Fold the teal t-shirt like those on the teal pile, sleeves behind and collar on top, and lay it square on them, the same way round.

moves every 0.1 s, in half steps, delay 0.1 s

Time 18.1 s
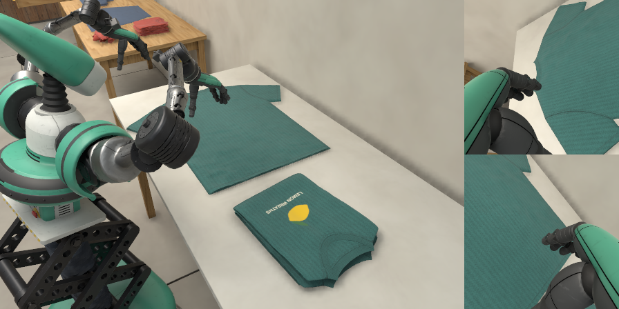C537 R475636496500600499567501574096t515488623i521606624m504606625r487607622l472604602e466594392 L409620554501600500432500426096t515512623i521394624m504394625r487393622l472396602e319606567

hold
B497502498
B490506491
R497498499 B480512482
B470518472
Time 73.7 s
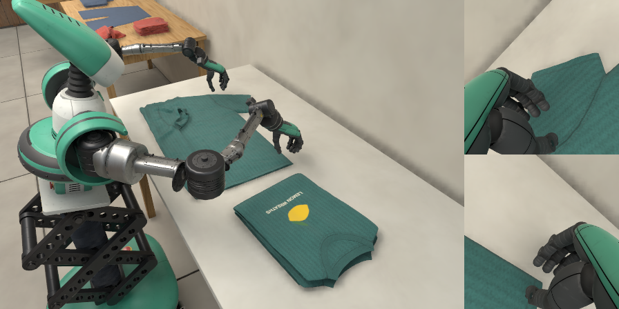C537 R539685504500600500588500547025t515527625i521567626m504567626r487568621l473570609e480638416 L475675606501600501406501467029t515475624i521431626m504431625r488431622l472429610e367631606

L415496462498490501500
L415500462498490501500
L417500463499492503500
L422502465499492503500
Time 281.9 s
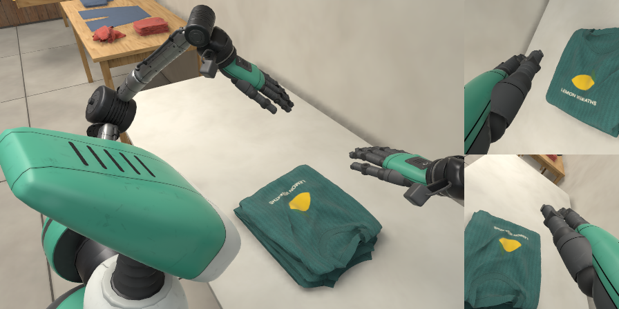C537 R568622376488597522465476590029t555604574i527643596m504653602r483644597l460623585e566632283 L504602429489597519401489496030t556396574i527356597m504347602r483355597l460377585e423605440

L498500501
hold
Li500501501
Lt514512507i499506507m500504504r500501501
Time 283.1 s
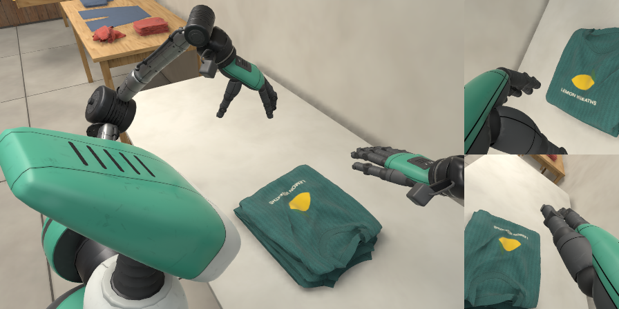C537 R568622376488597521465476590029t555604574i527643596m504653602r483644597l460623585e566632283 L504602429489597519401489496096t522509624i521393624m504392625r487388620l471395602e423605440

Rt506496502i499498504m500500501
Rt521476515i498493509m500492508r500497504l500499501
Rt519446534i496478520m500476518r502491510l503496505 Lt499500500
Rt493420545i495469522m500466519r504476519l506493508
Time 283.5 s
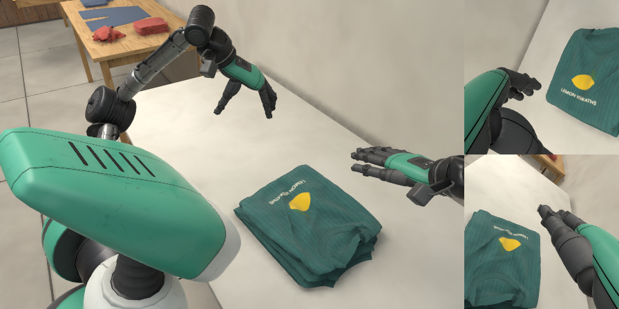C537 R568622376488597521465476590037t569592582i525639602m504648608r483643599l460623586e566632283 L504602429489597519401489496096t516512623i521394624m504393626r487393622l472396602e423605440

Rt448409536i497476516m500468514r504470519l509487513
Rt447435518i498483509m500479507r503479512l509485512
Rt462465502m500487502r501485506l506490508
Rt486485497l503494504
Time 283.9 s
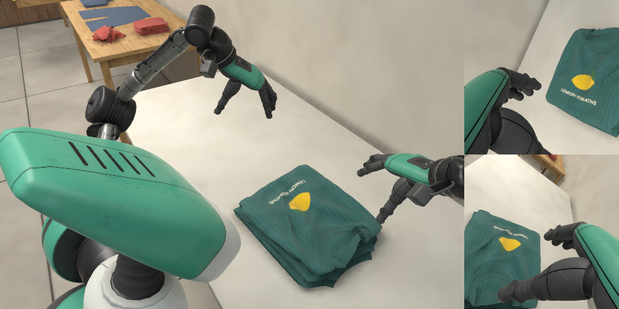C537 R568622376488597521465476590096t528497626i521609623m504611626r487613620l471607601e566632283 L504602429489597519401489496096t515512623i521394624m504393626r487393622l472396602e423605440

Rt491494498
Rt494497499i500501500
hold
hold
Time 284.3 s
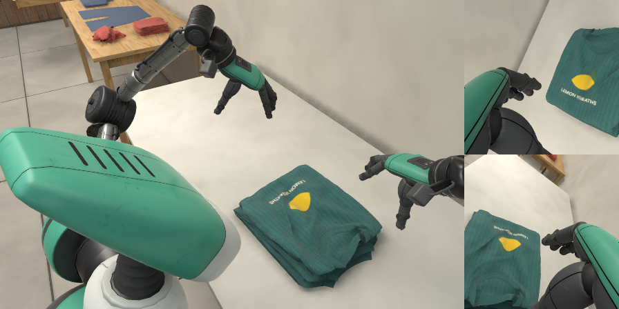C537 R568622376488597521465476590096t516488623i521605624m504606625r487607622l472604602e566632283 L504602429489597519401489496096t515512623i521394624m504393626r487393622l472396602e423605440

hold
hold
hold
hold
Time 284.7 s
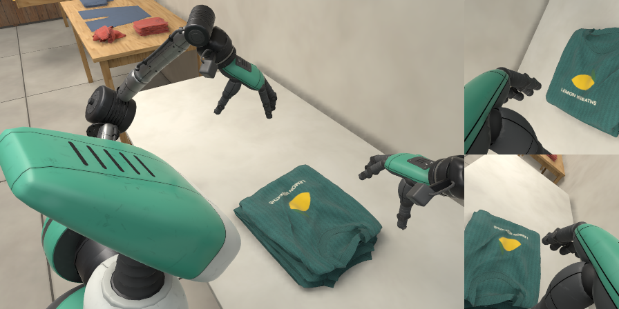C537 R568622376488597521465476590096t515488623i521606624m504606625r487607622l472604602e566632283 L504602429489597519401489496096t515512623i521394624m504393626r487393622l472396602e423605440

hold
hold
hold
hold
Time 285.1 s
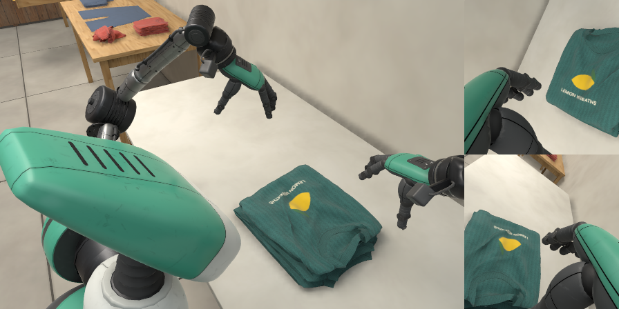C537 R568622376488597521465476590096t515488623i521606624m504606625r487607622l472604602e566632283 L504602429489597519401489496096t515512623i521394624m504393626r487393622l472396602e423605440

done
